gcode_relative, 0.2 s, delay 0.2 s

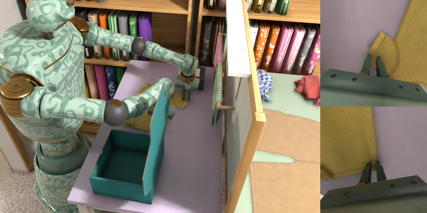R 518 20 15, -2 -17 -98, 99 -13 0, 15. L 613 254 14, 1 -1 -100, -99 13 -1, 16. Base. Camera 668 -867 944, -13 74 -66, 99 17 0

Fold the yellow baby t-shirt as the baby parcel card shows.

T1 G91 G1 X-1.0 Y0.0 Z1.0 A0.2 B0.1 C0.0 S7.9
T2 G91 G1 X-1.9 Y0.3 Z0.0 A-0.2 B-0.3 C0.0 S9.1
